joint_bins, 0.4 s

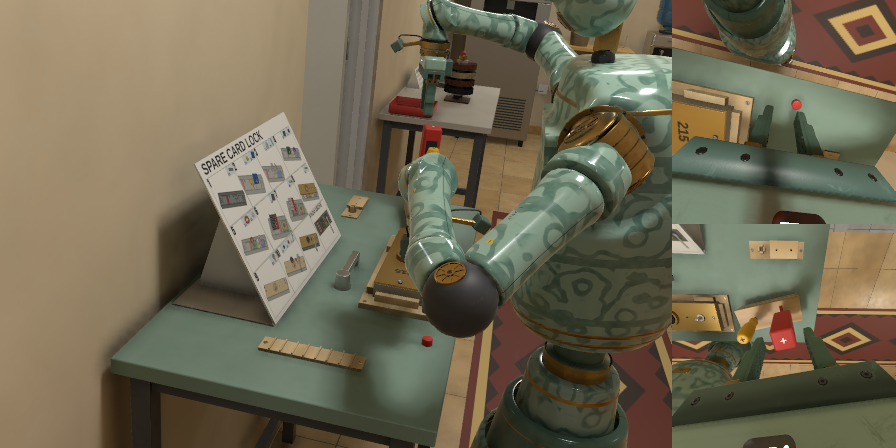R joints 141 74 -118 115 148 -121 67, 393 -376 269, 0 0 -100, 25 -97 0, 54. L joints 52 52 -62 140 122 -132 -51, 280 199 69, -14 -1 -99, -1 100 -1, 30. Torso joints 323. Base. Camera 208 1251 613, 21 -90 -37, -96 -26 8

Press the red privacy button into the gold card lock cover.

128 128 128 128 128 128 128 125 107 143 141 129 115 136 105 70 128 128 128 128
